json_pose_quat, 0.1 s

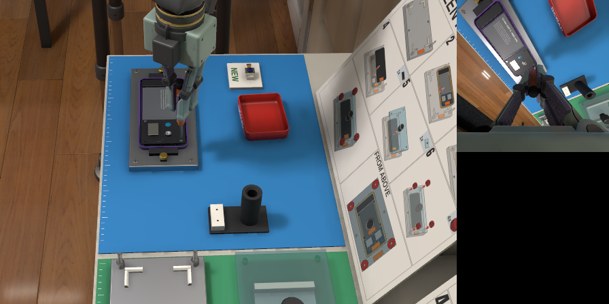R 742 56 104, 1 0 -100, 47 88 1, 9. Camera 1552 73 851, -69 5 -72, 2 100 5
{"arm": {"position": [0.742, 0.056, 0.104], "rotation": [0.004, 0.241, 0.971, 0.002], "gripper": 0.009}}

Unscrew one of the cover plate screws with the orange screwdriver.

{"arm": {"position": [0.743, 0.056, 0.103], "rotation": [0.002, -0.001, 1.000, -0.001], "gripper": 0.000}}
